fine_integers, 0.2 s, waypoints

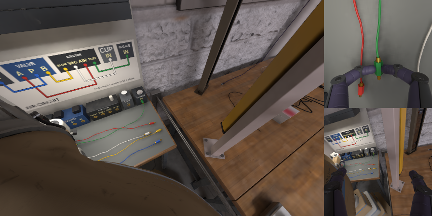R 240 -254 544, 45 78 -44, 76 -59 -27, 126, tips 0 -74 146, 0 74 147. L 44 618 19, 0 1 -100, -62 -79 -1, 9, tips 0 14 130, 0 -12 130. Base. Head 27 51. Camera 79 35 671, 56 29 -78, 45 -89 0
24039,-25411,54421,-20663,-8044,-10869,12610,0,-7443,14610,0,7368,14672,4380,61803,1852,-29568,10256,138,879,0,1385,12972,0,-1154,13015,0,0,0,4717,8884

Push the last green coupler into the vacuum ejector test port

24040,-25427,54417,-20655,-8029,-10869,12610,0,-7436,14613,0,7361,14675,5614,61136,3677,-28386,11355,395,0,0,962,12783,0,-507,12669,15,12,1,4717,8884
